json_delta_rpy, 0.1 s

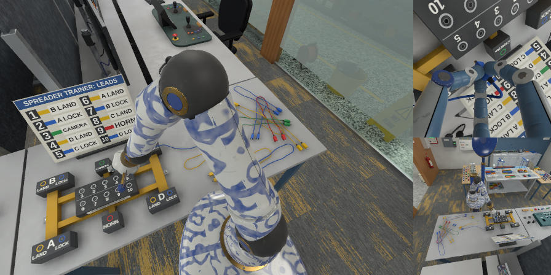R 403 377 934, 34 48 -81, 57 58 58, 4, tips 0 -5 144, 11 5 146, -12 4 146. Base. Camera 11 135 1583, 56 -13 -81, -23 -97 0

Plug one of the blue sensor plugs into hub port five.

{"arm": {"position": {"x": -0.6, "y": 0.5, "z": -10.8}, "rotation": {"roll": 0.3, "pitch": -0.7, "yaw": 0.1}, "grip": 0.00}}
